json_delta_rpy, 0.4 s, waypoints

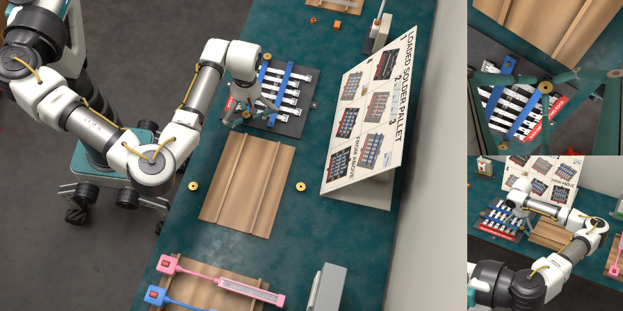R 549 -43 7, 0 0 -100, -99 13 -1, 34, tips 0 -24 167, 20 11 167, -20 12 168. Base. Camera 674 -793 1253, -10 45 -89, 99 15 -4

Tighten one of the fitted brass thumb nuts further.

{"arm": {"position": {"x": 0.1, "y": 0.0, "z": 0.7}, "rotation": {"roll": 0.1, "pitch": 0.1, "yaw": -1.3}, "grip": 0.11, "thumb": {"thumb_x": 0.0, "thumb_y": 9.2, "thumb_z": 0.0}, "index": {"index_x": -7.0, "index_y": -3.6, "index_z": 0.0}, "middle": {"middle_x": 7.1, "middle_y": -5.3, "middle_z": 0.0}}, "base": {"forward": 0.0, "left": 0.1, "turn_left": 0.0}}
